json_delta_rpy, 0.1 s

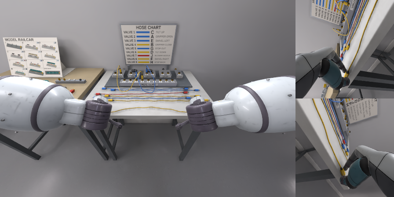R 615 -304 867, 15 -65 -74, 98 0 20, 10, tips 21 37 153, 23 81 156, 9 54 93. L 617 292 869, 15 65 -75, -98 0 -19, 8, tips 21 -37 153, 24 -77 154, 9 -54 92. Base. Head 0 40. Camera 254 0 1274, 77 0 -64, 0 -100 0

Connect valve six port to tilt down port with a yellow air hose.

{"right": {"position": {"x": -1.2, "y": 1.5, "z": -0.8}, "rotation": {"roll": -1.5, "pitch": -2.4, "yaw": -0.4}}, "left": {"position": {"x": -1.1, "y": -0.7, "z": -1.2}, "rotation": {"roll": 1.6, "pitch": -2.7, "yaw": 0.3}}}
